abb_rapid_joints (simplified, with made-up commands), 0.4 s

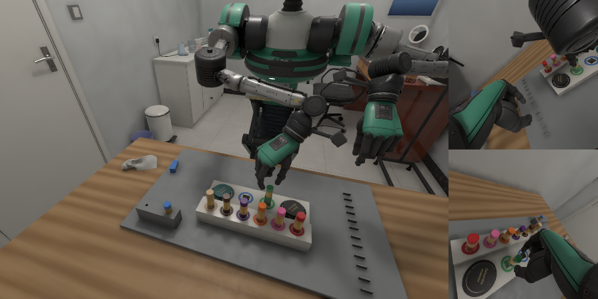R joints 83 1 -94 76 48 -104 124, 516 43 894, 3 1 -100, 64 -77 1, 18, tips 15 24 125, 15 71 125, 6 43 75, -10 40 66, -22 39 59. L joints 38 76 -35 136 51 -75 56, 427 243 971, -1 -1 -100, -100 -1 1, 15, tips 15 -26 125, 16 -68 126, 6 -43 74, -10 -40 66, -21 -39 60. Torso joints 274. Base. Camera 928 51 1292, -77 -26 -59, -32 95 0
T_ROB_R: MoveAbsJ [83.4,1.0,-93.6,75.5,47.9,-104.1,124.3], v10, fine, tool0;
T_ROB_R: g_MoveTo 18.1;
T_ROB_R: Set_thumb [14.7,23.7,124.6];
T_ROB_R: Set_index [15.2,70.7,125.3];
T_ROB_R: Set_middle [6.1,43.0,74.5];
T_ROB_R: Set_ring [-10.1,40.2,66.0];
T_ROB_R: Set_little [-21.5,38.6,59.3];
T_ROB_L: MoveAbsJ [37.5,76.4,-35.2,135.7,50.9,-74.6,55.7], v10, fine, tool0;
T_ROB_L: g_MoveTo 14.8;
T_ROB_L: Set_thumb [14.9,-26.0,124.5];
T_ROB_L: Set_index [15.6,-68.3,125.6];
T_ROB_L: Set_middle [6.1,-43.4,74.0];
T_ROB_L: Set_ring [-9.8,-40.0,66.2];
T_ROB_L: Set_little [-20.9,-39.1,59.5];
Set_torso [273.9];
Set_base [0.0,0.0,0.0];

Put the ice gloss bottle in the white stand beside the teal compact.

T_ROB_R: MoveAbsJ [84.2,18.5,-93.3,99.5,44.3,-107.0,138.9], v300, fine, tool0;
T_ROB_R: g_MoveTo 18.7;
T_ROB_R: Set_thumb [14.4,24.1,124.7];
T_ROB_R: Set_index [15.2,69.9,125.3];
T_ROB_R: Set_middle [6.0,43.2,74.7];
T_ROB_R: Set_ring [-10.2,40.3,65.8];
T_ROB_R: Set_little [-21.0,38.6,59.6];
T_ROB_L: MoveAbsJ [37.5,76.3,-35.3,135.7,50.9,-74.6,55.7], v10, fine, tool0;
T_ROB_L: Set_thumb [15.1,-25.9,124.5];
T_ROB_L: Set_index [15.5,-68.0,125.5];
T_ROB_L: Set_middle [6.0,-43.3,74.0];
T_ROB_L: Set_ring [-9.9,-40.1,65.5];
T_ROB_L: Set_little [-20.7,-39.1,59.7];
Set_base [-0.1,0.0,0.0];
